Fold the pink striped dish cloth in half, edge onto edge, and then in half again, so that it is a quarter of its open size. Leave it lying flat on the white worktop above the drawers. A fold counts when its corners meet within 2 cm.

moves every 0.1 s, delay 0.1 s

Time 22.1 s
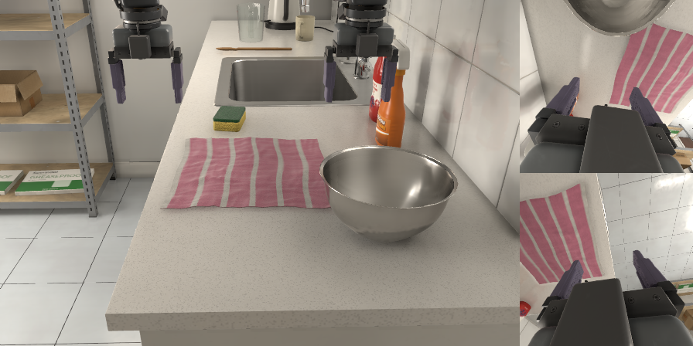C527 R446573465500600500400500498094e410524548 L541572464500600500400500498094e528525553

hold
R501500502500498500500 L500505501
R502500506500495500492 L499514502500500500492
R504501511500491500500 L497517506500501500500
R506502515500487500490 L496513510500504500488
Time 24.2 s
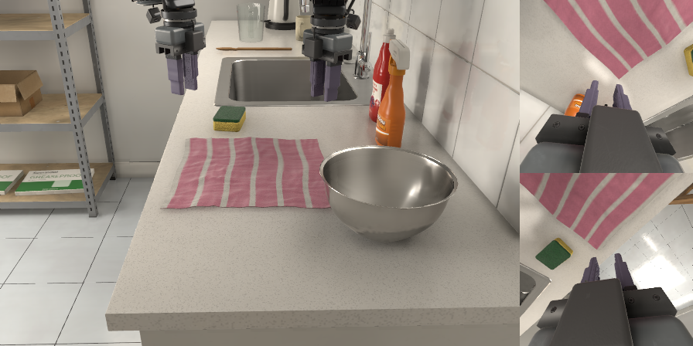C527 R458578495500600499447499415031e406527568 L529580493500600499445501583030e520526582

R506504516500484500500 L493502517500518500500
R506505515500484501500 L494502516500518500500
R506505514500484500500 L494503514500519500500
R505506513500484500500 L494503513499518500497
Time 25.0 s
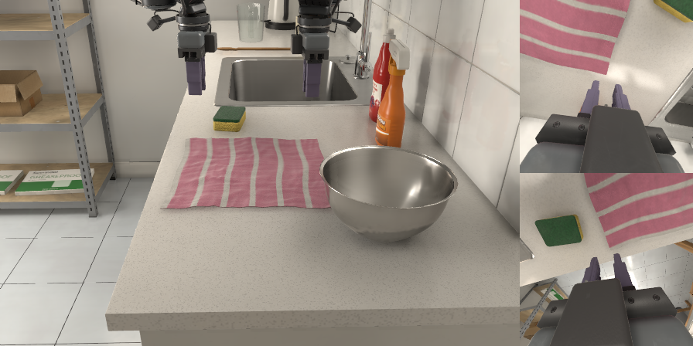C527 R463582507500600498492498400028e402527572 L524583506500600498496502600027e519524594

R501502503500496500500 L499501503500504500500
hold
hold
L500500500500500500500
hold
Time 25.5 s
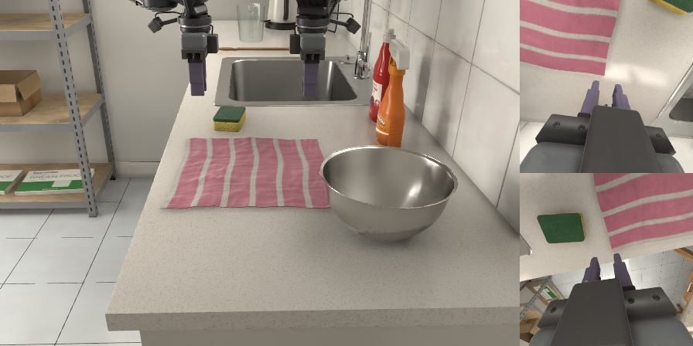C527 R463583508500600498498498400028e401527572 L524583507500600498502502600027e519523596

R500502500 L500503500
R500509500e501509500 L500510500e502509500
R500518500e501518500 L500517500e501518500
R500522500e500522500 L500522500e500522500
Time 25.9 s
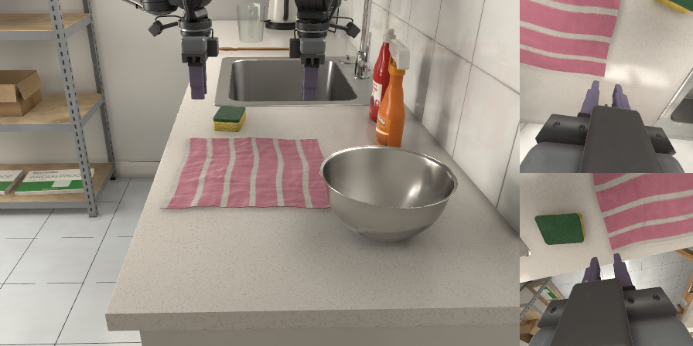C527 R463586508500600498498498400028e401528572 L524586507500600498502502600027e520524596

R500522500e499521499 L499522500e501521500
R500519500e500520501 L500519500e499520500
R500512500e502516502 L500511500e496516500
hold
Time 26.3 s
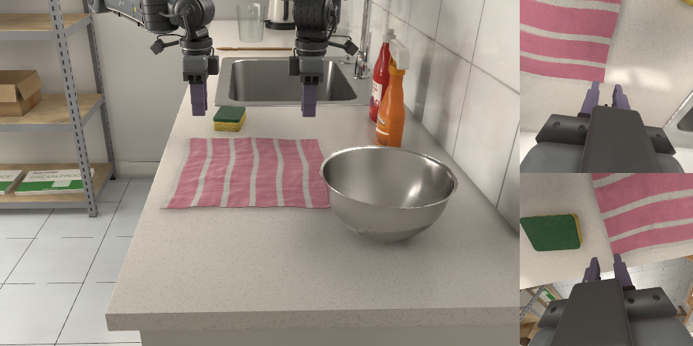C527 R463595508500600498498498400028e401538572 L524595507500600498502502600027e520534596

hold
R500500500
hold
L500501500
R499502498 L500504499
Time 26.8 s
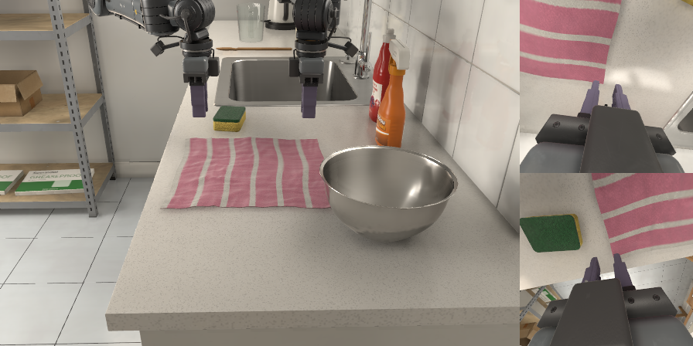C527 R463595508500600498498498400028e402539572 L524595507500600498502502600027e519536596

R498505495500499500500 L499511497
R496511492500498500500 L498519494500499500500
R495519490500498500500 L498525493
R496524491 L498525494500499500500
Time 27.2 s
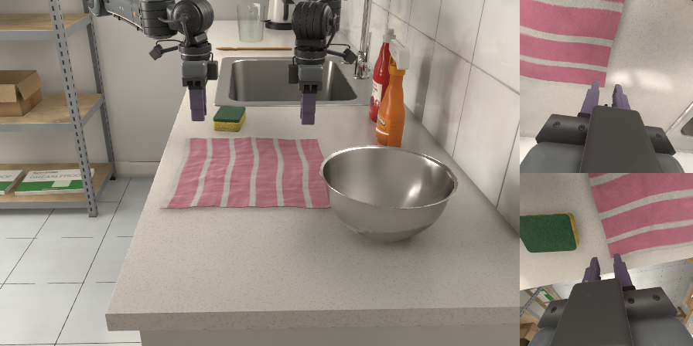C527 R462598506500600498499498400028e401540570 L523600506500600499501501600027e523536594

R499525496 L499519497
R500522500 L500513499
R500516501 L500510501
R500509500 L500508501
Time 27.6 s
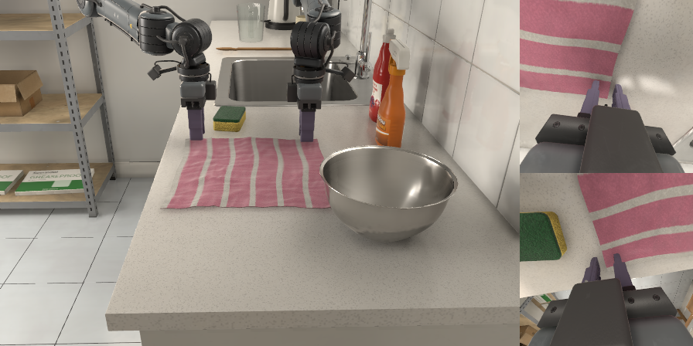C527 R461607504500600498500498400028e398539564 L523608504500600499500501600027e529537592

R499504500 L500504500
hold
hold
R500501500500500500495 L500502501500500500495
hold
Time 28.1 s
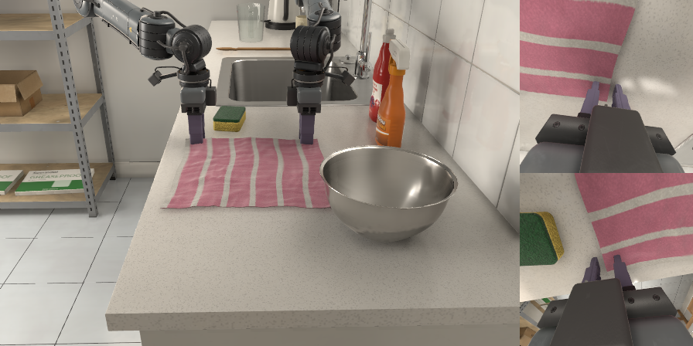C527 R461611504500600498500498400028e397539563 L523610504500600498500502600027e531537592

R500502501
hold
hold
hold
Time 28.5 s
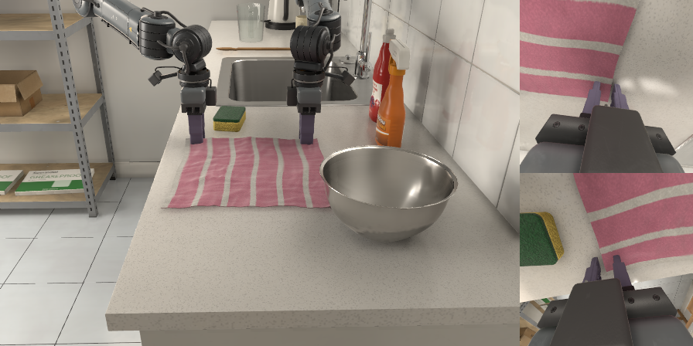C527 R461611504500600498500498400023e396539563 L523610504500600498500502600022e531537592

R500502500501500500494 L500502500500500500495
R500502498 L500502498
R500502497500500500494 L500502497501500500494
R499502495 L499502496
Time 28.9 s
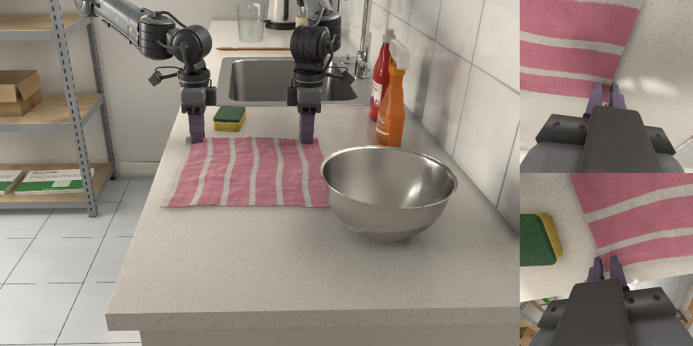C527 R461611504500600498500498400017e397539563 L523610504500600497500503600017e531537591

R499502496501500500496 L499502496500500500497
R499502496 L500502496
R499502497 L500502497
R499502498
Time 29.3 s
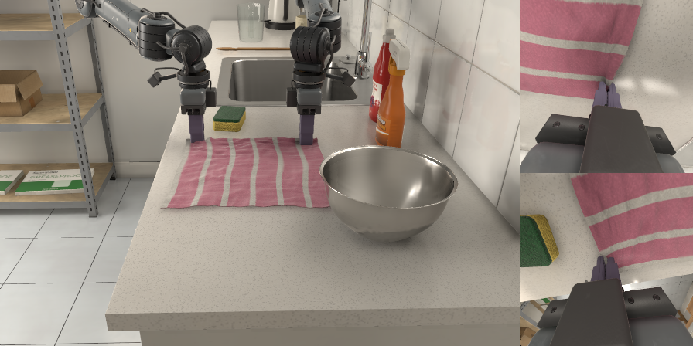C527 R461610502500600498500498400006e398539562 L523610502500600498500502600005e531537589

hold
R499502500500500500495 L500502501501500500495
hold
R499502501
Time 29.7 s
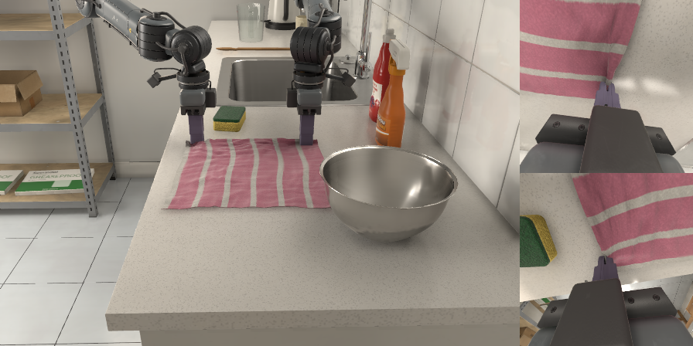C527 R461610501500600498500498400002e398539561 L523610501500600498500502600002e530537589

hold
Re500500505
Re501501508
Re500501507
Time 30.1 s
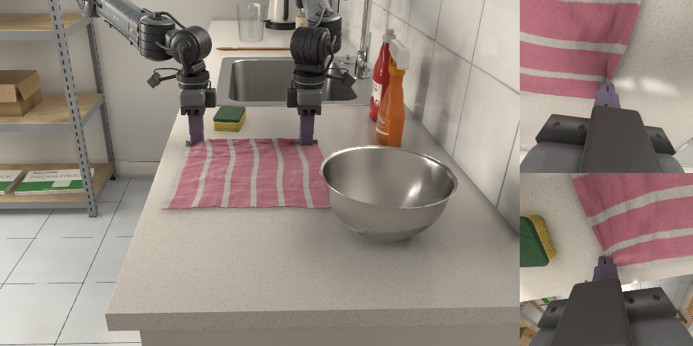C527 R461610501500600499500499400002e399539562 L523610501500600498500502600002e530537589

R499498503 L500498502
R499491506 L500491505
R499483508501500501500 L500483508501500500500
R499477509 L500478510
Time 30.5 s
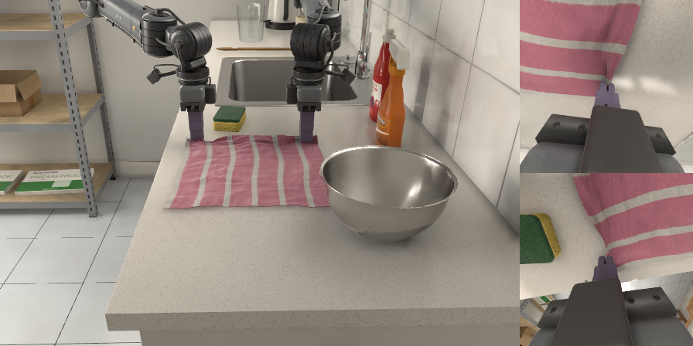C527 R461608502500600499500499400002e399540565 L522608502500600499500501600002e529538590

R500475511501500500500 L501475510501500500500
R500475512501500500500 L501475512
R500475512 L500475512
R500474513e499499512 L501474513
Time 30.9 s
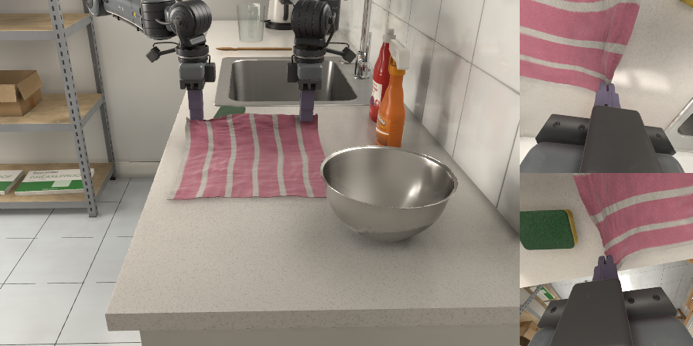C527 R461597507500600500500500400002e400540572 L523597507499600499500501600002e520536595

R500473514 L501473514
R499474516 L500473516
R499476514 L500476514
R500481511 L500482511e497495511
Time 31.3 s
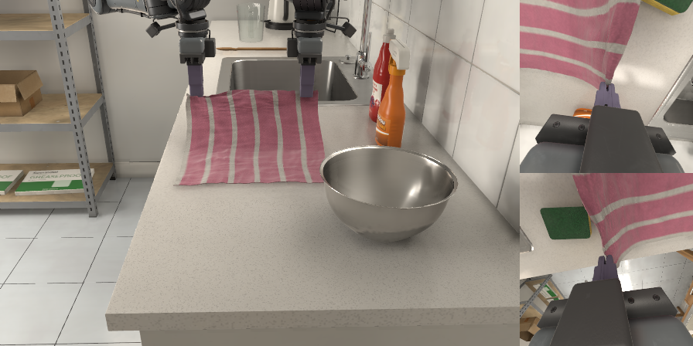C527 R461585514500600500500500400002e400539578 L523585514500600499500501600002e511533600

R500488507e497500502 L500489507e505497509
L501495503e504499504
Le501500500
hold
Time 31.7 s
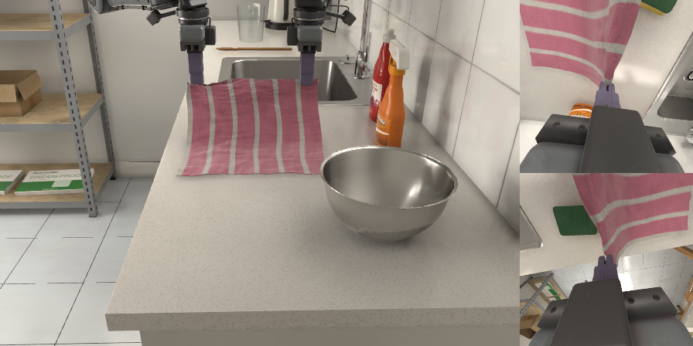C527 R461580516500600500500500400002e399539580 L523581516500600500500500600002e510532604

hold
hold
hold
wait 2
R500500491 L500500492
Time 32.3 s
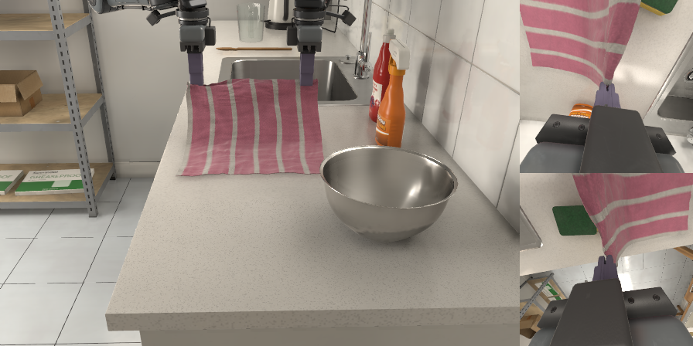C527 R461581516500600500500500400002e399539580 L523581516500600500500500600002e510532604

R500500480501500500500 L500501483501500500500
R501501467 L500501472502500499500
R502504459502500500500 L500503464502500499500
R501507456502500501500 L501507460502500500500
